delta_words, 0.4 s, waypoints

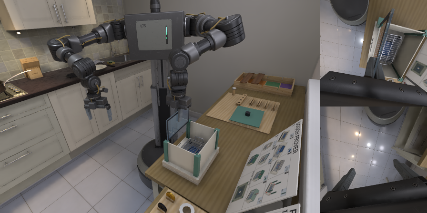R -360 477 800, 0 100 0, 98 0 -18, 110. L 65 445 704, 0 100 0, 79 0 -61, 3. Base. Camera 1413, -3 47 88, 100 6 0

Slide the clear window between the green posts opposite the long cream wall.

R right 0 L left 1 down 60 tipaway 0 close 3 B500500500
